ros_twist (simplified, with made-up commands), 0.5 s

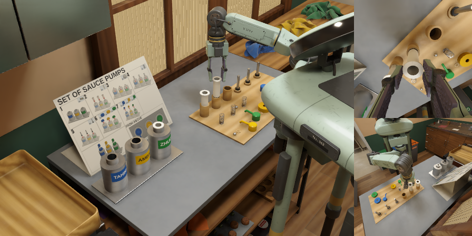R 703 -29 160, -15 7 -99, -43 -90 0, 39. Base. Camera -486 831 1042, 70 -39 -60, -50 -86 -3

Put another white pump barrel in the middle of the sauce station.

twist: {linear: {x: 0.030, y: 0.075, z: 0.114}, angular: {x: 0.04, y: -0.06, z: 0.31}}
gripper: {position: 0.035}
cmd_vel: {linear: {x: 0.000, y: 0.000}, angular: {z: 0.000}}
